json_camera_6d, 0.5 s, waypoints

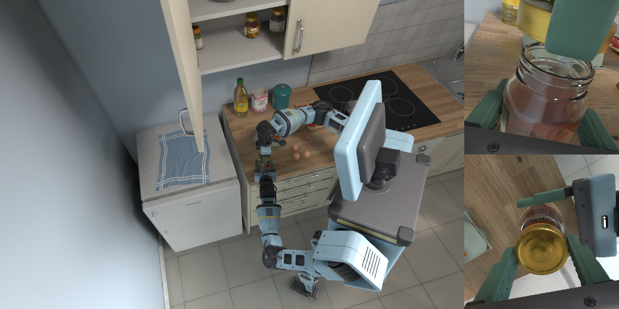R 165 8 1420, 6 56 82, 0 83 -56, 58. L 173 45 1501, 1 -68 73, 100 -3 -4, 69. Camera 1298, -5 -57 -82
{"right": {"position": [0.165, 0.008, 1.420], "rotation": [0.998, -0.035, -0.046, 0.003, 0.826, -0.564], "gripper": 0.058}, "left": {"position": [0.173, 0.045, 1.501], "rotation": [-0.050, -0.734, -0.677, 0.999, -0.028, -0.044], "gripper": 0.069}}

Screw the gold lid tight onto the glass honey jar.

{"right": {"position": [0.168, 0.019, 1.435], "rotation": [0.999, -0.040, -0.037, 0.011, 0.822, -0.570], "gripper": 0.048}, "left": {"position": [0.173, 0.045, 1.501], "rotation": [-0.049, -0.733, -0.678, 0.999, -0.027, -0.043], "gripper": 0.059}}
